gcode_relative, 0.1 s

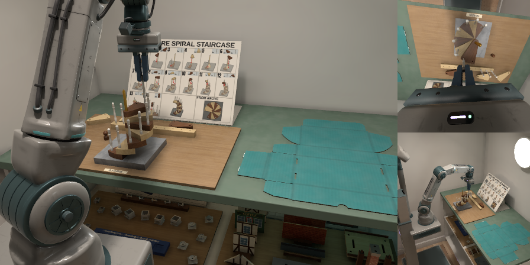R 556 22 232, -3 1 -100, -13 99 1, 6. Camera -319 -363 511, 87 22 -44, 23 -97 -3

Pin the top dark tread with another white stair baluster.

G91 G1 X-0.4 Y0.2 Z-1.6 A0.0 B0.0 C0.0 S5.7
